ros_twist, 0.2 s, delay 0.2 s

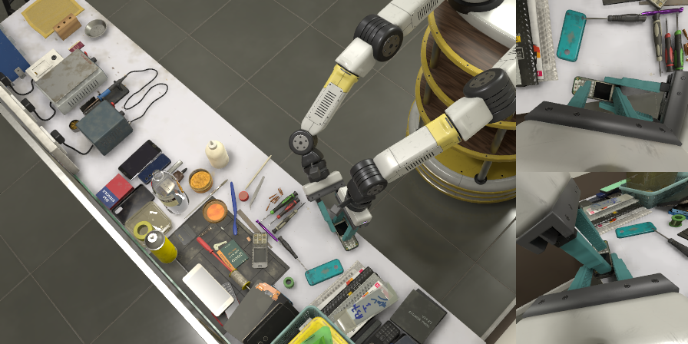R 868 32 18, 31 81 -50, 94 -35 0, 42. L 875 46 24, 29 -9 -95, -36 -93 -2, 49. Camera 1282 469 1606, -21 -41 -89, -71 68 -15

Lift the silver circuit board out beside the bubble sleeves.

right_twist: {linear: {x: 0.000, y: 0.000, z: 0.000}, angular: {x: 0.00, y: 0.00, z: 0.00}}
right_gripper: {position: 0.032}
left_twist: {linear: {x: -0.005, y: -0.005, z: 0.004}, angular: {x: 0.00, y: 0.00, z: 0.00}}
left_gripper: {position: 0.036}
